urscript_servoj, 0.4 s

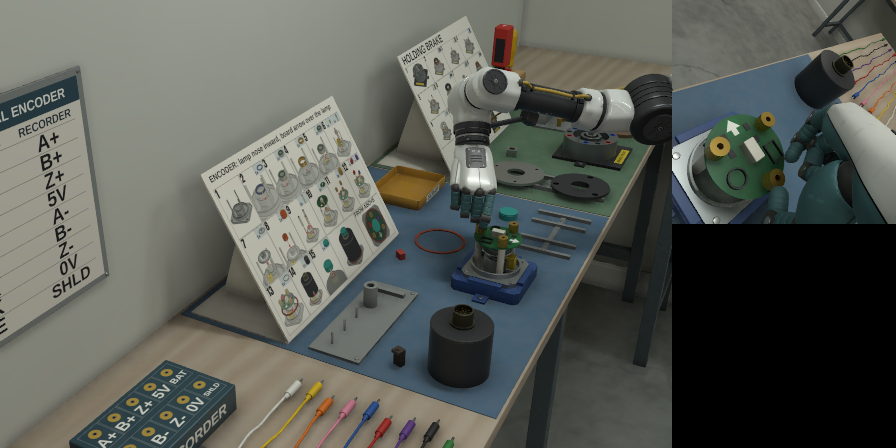R joints 40 30 62 60 -96 -74, 533 -381 108, 0 0 -100, 39 92 1, 13, tips 17 27 107, 17 67 108, 7 43 74, -10 40 66, -21 39 59. Torso joints 453. Base. Camera 1256 756 797, -33 -82 -46, -93 37 0
servoj([0.6984, 0.5201, 1.0755, 1.0472, -1.6762, -1.2964])
rq_move(221)
set_thumb([0.017, 0.027, 0.107])
set_index([0.017, 0.067, 0.108])
set_middle([0.007, 0.043, 0.074])
set_ring([-0.010, 0.040, 0.066])
set_little([-0.021, 0.039, 0.059])
set_torso([0.453])
set_base([0.000, 0.000, 0.0000])

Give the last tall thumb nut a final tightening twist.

servoj([0.7149, 0.5133, 1.0396, 1.0347, -1.6832, -1.3332])
set_index([0.017, 0.067, 0.107])
set_base([0.000, 0.000, 0.0001])
